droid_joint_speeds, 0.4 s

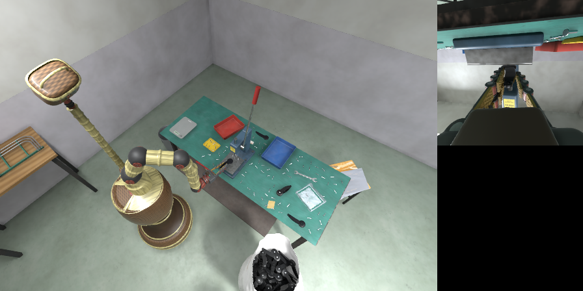R joints 28 30 63 87 142 88 0, 637 -124 810, 98 18 -4, -18 98 0, 27. Torso joints 165. Base. Camera 230 -825 2293, 26 49 -83, 86 -52 -4

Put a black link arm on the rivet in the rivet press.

[-0.09, 0.02, -0.07, -0.06, 0.09, -0.05, 0.07, 1.00, 0.000, 0.000, 0.000, 0.000]
